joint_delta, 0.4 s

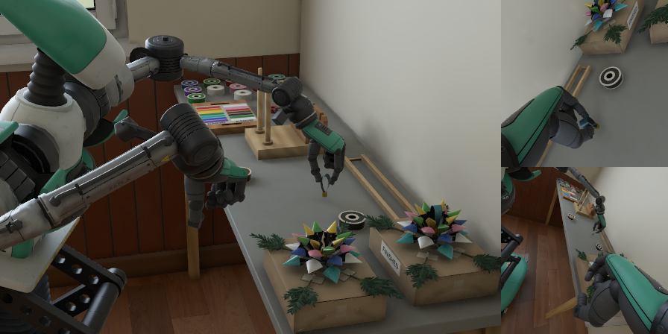R joints 144 79 -106 112 135 -79 -37, 415 -228 254, -8 8 -99, 25 97 6, 13, tips 17 27 106, 17 66 108, 6 44 74, -10 40 66, -22 39 59. L joints 115 72 -107 97 86 -46 10, 602 341 59, 0 1 -100, -96 29 0, 7, tips 15 -31 124, 15 -62 126, 6 -44 71, -10 -41 63, -21 -39 57. Torso joints 155. Base. Camera 582 -1165 774, -9 90 -42, 99 10 0

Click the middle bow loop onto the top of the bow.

R501500501500500499500500t500500500i500500500m500500500r500500500l500500500 L576459530504584411437493t500496499i500504499m500500500r500500500l500500500 B500500500
